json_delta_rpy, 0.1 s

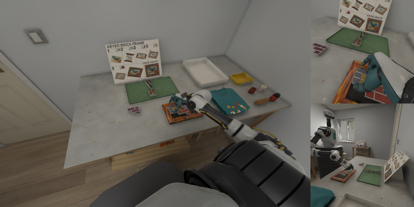R 443 -381 50, 10 47 -87, 97 -22 -1, 43, tips 15 7 125, 16 87 126, 6 43 74, -10 40 66, -21 39 59. Base. Camera 71 -43 663, 56 -31 -77, -48 -88 1

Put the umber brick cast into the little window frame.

{"arm": {"position": {"x": 0.3, "y": 0.2, "z": 2.7}}}
